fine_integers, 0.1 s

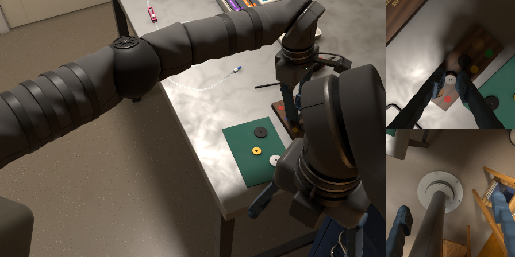R 400 -115 276, 0 0 -100, 19 -98 0, 124. L 731 132 33, 3 -16 -99, -98 -17 0, 17. Camera 140 -214 847, 38 46 -80, 75 -67 -3
39954,-11471,27589,-31267,-2971,9,12400,73083,13223,3311,23232,-19496,1850,1682

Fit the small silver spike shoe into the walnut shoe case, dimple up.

39957,-11482,27590,-31262,-2971,8,12400,73056,13223,2929,23244,-19503,1863,1417
